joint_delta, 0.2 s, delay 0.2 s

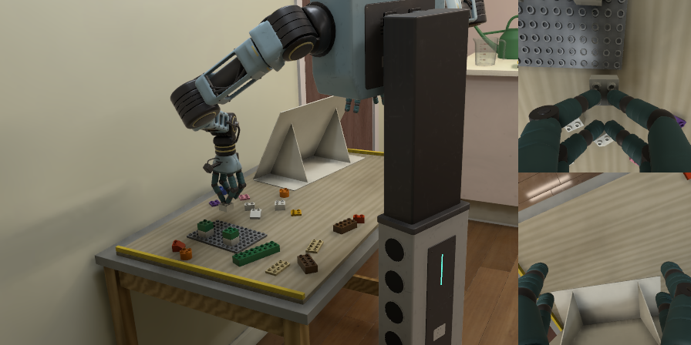R joints 71 83 -84 131 79 -81 -41, 352 -299 1048, 0 0 -100, 0 100 0, 112, tips 19 -66 131, 19 66 131, -19 66 131, -19 -66 131. L joints 48 40 -82 86 -122 69 65, 445 191 848, 1 0 -100, 97 25 1, 5, tips 19 10 131, 19 -12 131, -19 -8 130, -19 8 130. Torso joints 850. Base. Camera -916 1060 1465, 77 -55 -32, -60 -79 -7

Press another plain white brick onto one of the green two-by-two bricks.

R500499500499500500500500 L483677516638534487452495t500495498i500507497m500504498r500496498 B500500500
